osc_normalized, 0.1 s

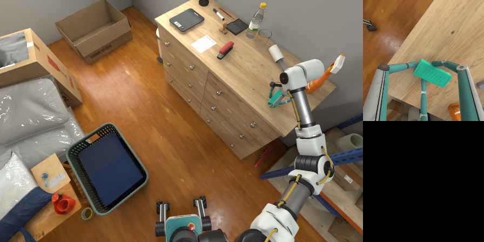R 697 -566 833, 10 -7 -99, 68 -73 11, 48, tips 0 -27 198, 27 17 199, -28 17 199. Base. Head -6 66. Camera 279 -16 1642, 40 -4 -91, -10 -99 -1

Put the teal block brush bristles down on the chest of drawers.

[0.001, 0.002, -0.015, 0.000, 0.000, 0.000, 0.62, 0.000, 0.000, 0.000, 0.000, 0.000, 0.000, 0.000, 0.000, 0.000, 0.000, 0.000, 0.000, 0.000, 0.000]
